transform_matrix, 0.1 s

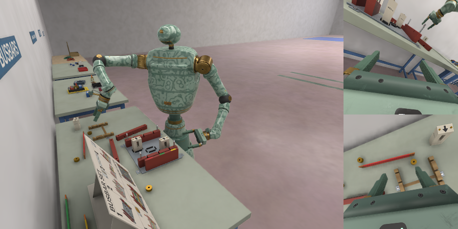R 516 -359 1001, 38 -40 -84, -72 -69 0, 77. L 327 206 826, 58 -81 -7, -76 -57 33, 110. Base. Camera 1362 511 1532, -84 -33 -43, -36 93 -2
right matrix: 0.578 -0.722 0.381 0.516 -0.603 -0.692 -0.396 -0.359 0.549 -0.001 -0.836 1.001; gripper: 0.077
left matrix: 0.304 -0.756 0.580 0.327 0.136 -0.568 -0.812 0.206 0.943 0.326 -0.070 0.826; gripper: 0.110
base: 0.000 0.000 0.000

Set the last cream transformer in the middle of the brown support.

right matrix: 0.573 -0.734 0.365 0.507 -0.618 -0.680 -0.396 -0.413 0.538 0.001 -0.843 0.998
left matrix: 0.305 -0.755 0.580 0.327 0.137 -0.568 -0.811 0.206 0.942 0.327 -0.070 0.826
